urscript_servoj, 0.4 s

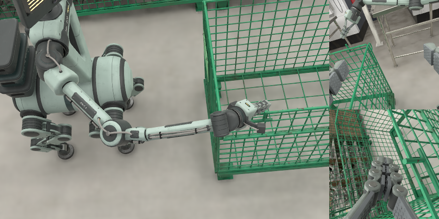R joints 76 51 -48 53 101 -65 -135, 793 -410 814, 67 49 -55, -44 -33 -83, 0. L joints 42 27 -3 120 -77 84 -26, 465 51 927, 9 -98 -20, -99 -7 -10, 116. Torso joints 138. Camera 553 -1031 1951, -7 49 -87, 99 -5 -11
servoj([1.3259, 0.8935, -0.8451, 0.9201, 1.7687, -1.1377, -2.3604]) # right
rq_move(255) # right
servoj([0.7309, 0.4670, -0.0483, 2.0906, -1.3368, 1.4629, -0.4500]) # left
rq_move(0) # left
set_torso([0.138])

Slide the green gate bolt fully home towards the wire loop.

servoj([1.3310, 0.8725, -0.8400, 0.8796, 1.7729, -1.1340, -2.3742]) # right
servoj([0.7303, 0.4661, -0.0478, 2.0896, -1.3355, 1.4631, -0.4515]) # left
